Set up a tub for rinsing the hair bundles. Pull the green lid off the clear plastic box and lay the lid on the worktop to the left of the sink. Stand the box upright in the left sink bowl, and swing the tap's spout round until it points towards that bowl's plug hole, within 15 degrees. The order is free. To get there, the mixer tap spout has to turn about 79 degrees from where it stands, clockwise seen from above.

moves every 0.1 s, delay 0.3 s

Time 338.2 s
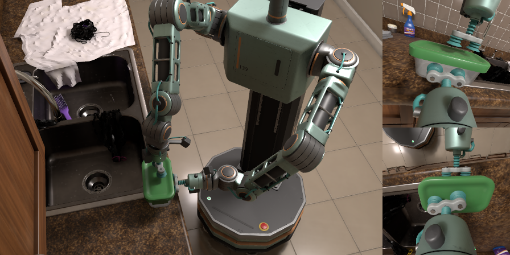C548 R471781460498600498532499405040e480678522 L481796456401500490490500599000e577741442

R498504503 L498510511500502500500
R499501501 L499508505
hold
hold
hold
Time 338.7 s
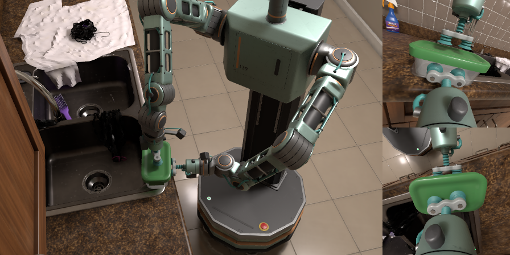C548 R469784472500600500519500402040e474676527 L480799472400500497497500600000e572745447

hold
hold
R499498514
R498496529
R495497542499501500500
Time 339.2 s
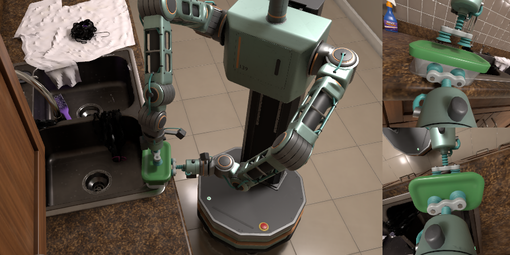C548 R469784472500600500519500402040e474676527 L480799472400499498497500600000e571746447

R494500551500502500500
R494502555
R494504552500501499500 L499500500500500499500
R496514538500501499500
R497524524
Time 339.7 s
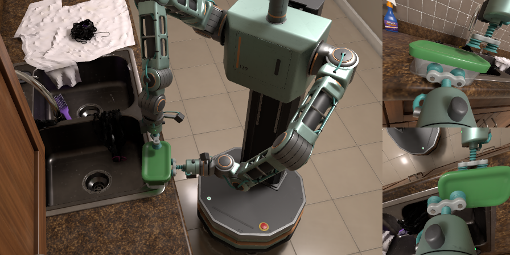C548 R468783491500600500517500401040e470670538 L480799472400499497497500600000e571746447

R499532511
R500534502
R500529495
R499520491
R500511488
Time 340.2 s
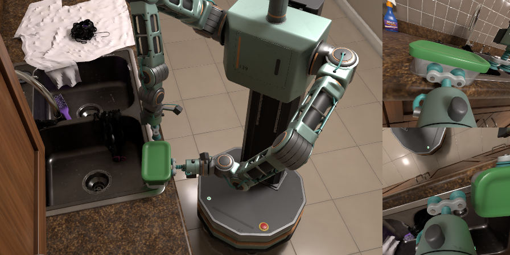C548 R466794506501600500516500401040e462671543 L479799472400500497497500600000e571746447

R500504487
R500500491
hold
hold
hold
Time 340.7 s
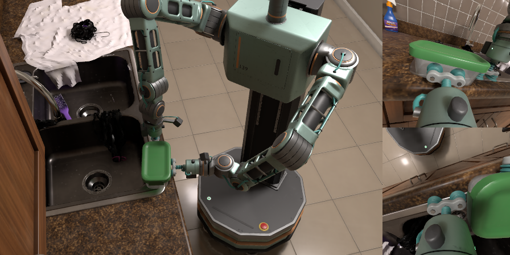C548 R466802501500600500516500401040e461679535 L479799472400500497497500600000e571746447

R500497500
R500494500
R500492501
R500492501
R500492500
R500493500
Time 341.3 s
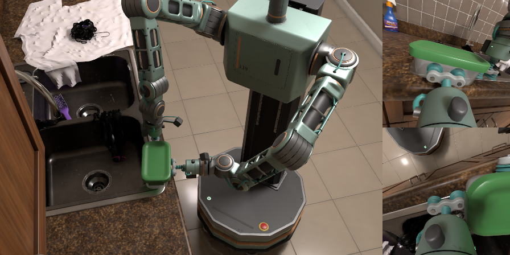C548 R466801500500600500516500401040e462679535 L479799472400499497497500600000e571746447

R499495500
R499498500
hold
hold
R500502506500501501500
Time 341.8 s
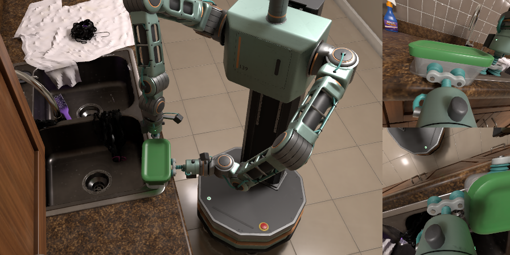C548 R467797501500600500516500401040e463676537 L479799472400500497497500600000e571746447

R499502512
R499494512
R499484509 L500500500500500499530
R499474504501500500500
R500469498
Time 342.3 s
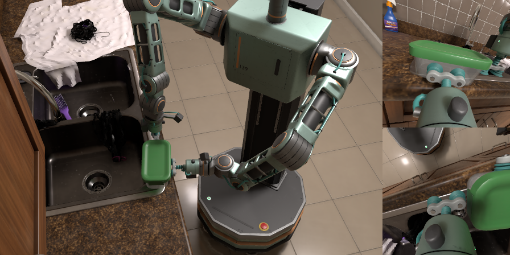C548 R466797503499600500515500401040e462675538 L479799472400500497497500600000e571746447

R501473486501502500500 L501501500
R502482473500504500500 L502500500
R502492465500505500500 L510500500
R502498463500506500500 L520499500
R503500463500506500500 L530495501500500497500
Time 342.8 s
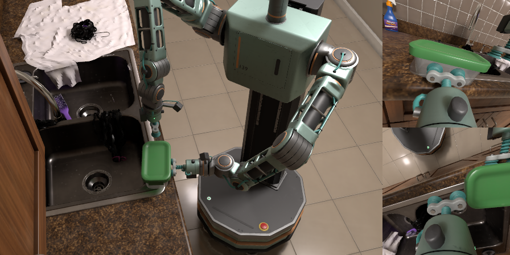C548 R466784503500600500514500401040e466667545 L480799472400500497497500600040e572745447

R503500465500505500500 L537490501500500493500
R502502470500504500500 L537485502501500489500
R502505476 L534481502501500486500
R501506482 L527480501501500485500e510441497
R500506487 L521482501501500486500e507443502
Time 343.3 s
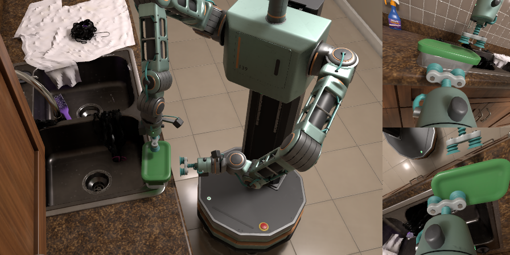C548 R467782484500600501504501400040e471671535 L492797472400506497497500600040e578740442

L515487501500501490500e506456503
R500501499 L510491501500501494500
L505496500500500497500
hold
L500500500
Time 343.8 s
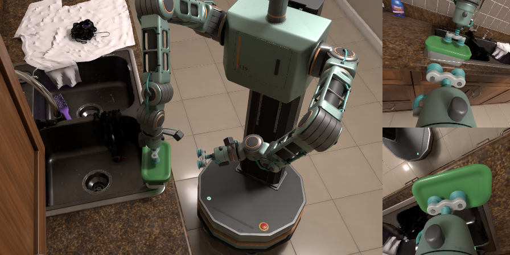C548 R468785475500600501502501400040e473676528 L506788473404529497497500600040e584714440

hold
R500500500
hold
hold
L500500501
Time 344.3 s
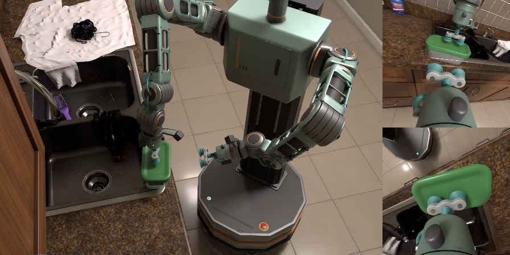C548 R468785475500600500502501400040e473676528 L507787473405531497497500600040e585711440

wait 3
R500503500500501500460
R499507500
R499509500
R500508499499500500500
R500504500
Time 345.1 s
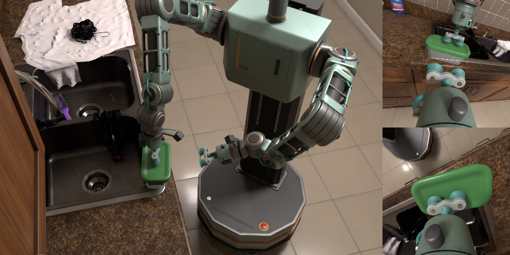C548 R468786475500600501501501400040e473676528 L507787473405531497497500600040e585711440

R500501500
hold
hold
R500489500
R500479497
